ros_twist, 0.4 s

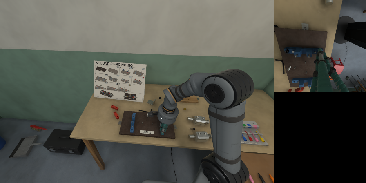R 430 56 47, -1 1 -100, -68 -74 0, 10. Base. Camera 24 176 711, 75 7 -66, 9 -100 0

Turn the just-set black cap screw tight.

twist: {linear: {x: 0.000, y: -0.001, z: 0.000}, angular: {x: 0.00, y: 0.00, z: -0.53}}
gripper: {position: 0.025}
cmd_vel: {linear: {x: 0.000, y: 0.000}, angular: {z: 0.000}}
